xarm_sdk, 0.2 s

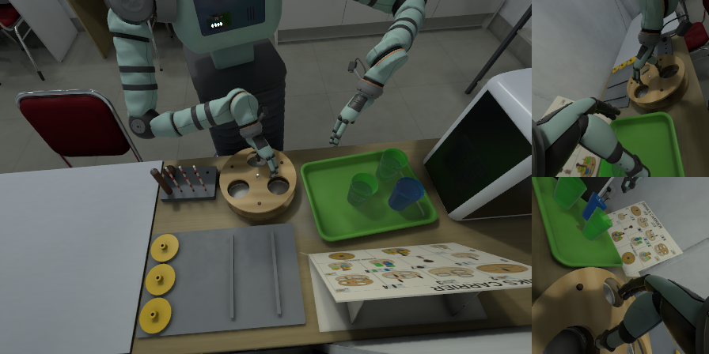R 397 -25 94, 12 -8 -99, 96 26 9, 68, tips 13 -1 105, 19 80 105, 5 80 105. L 433 198 203, -1 0 -100, -49 87 0, 81, tips 13 10 103, 18 -89 104, 3 -89 105. Base. Camera 829 -149 756, -51 14 -85, 34 94 -4
right.set_servo_cartesian([396.6, -25.4, 93.6, 174.6, 6.1, 104.6])
right.set_gripper_position(722)
right.move_thumb(13.1, -1.4, 104.6)
right.move_index(19.4, 79.7, 105.0)
right.move_middle(5.3, 79.5, 105.4)
left.set_servo_cartesian([432.6, 198.1, 202.6, 179.8, -0.2, -150.5])
left.set_gripper_position(850)
left.move_thumb(12.7, 10.3, 103.3)
left.move_index(17.8, -89.0, 104.3)
left.move_middle(3.4, -89.5, 105.3)
base.move(0.0, 0.0, 0.0)

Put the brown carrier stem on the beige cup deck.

right.set_servo_cartesian([396.2, -25.5, 113.2, 174.4, 6.2, 104.6])
right.set_gripper_position(723)
right.move_thumb(13.2, -1.9, 104.5)
right.move_index(19.5, 79.7, 105.0)
right.move_middle(5.3, 80.2, 105.3)
left.set_servo_cartesian([432.6, 198.0, 201.9, 179.8, -0.1, -150.4])
left.move_thumb(12.7, 10.2, 103.3)
base.move(0.0, -0.2, 0.0)
